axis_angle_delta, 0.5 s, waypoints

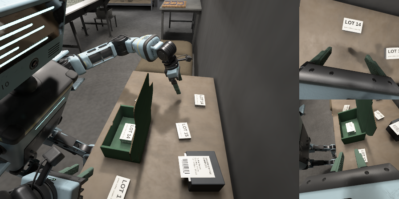R 434 -192 212, 1 69 -72, 100 -1 1, 33. L 666 360 112, 37 4 -93, -1 -100 -5, 103. Base. Camera 657 -321 625, -17 71 -68, 98 20 -3

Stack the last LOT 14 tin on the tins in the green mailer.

right position: 0.0 0.0 0.0
left position: 8.6 1.4 -3.0; rotation: -0.55 -0.67 0.49 5.0
base: 0.0 0.0 0.0
